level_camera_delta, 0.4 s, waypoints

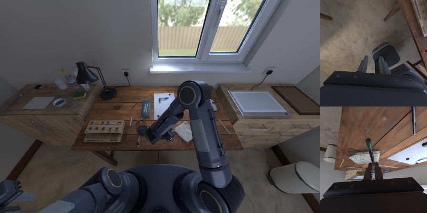R 88 687 352, 55 71 44, -63 0 78, 7. L -473 496 -19, 0 100 0, 64 0 77, 31. Base. Head 0 50. Camera 780, 0 77 64, 100 0 0

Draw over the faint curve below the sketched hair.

R501497500500500500493 L500500500500500500500 B500500500
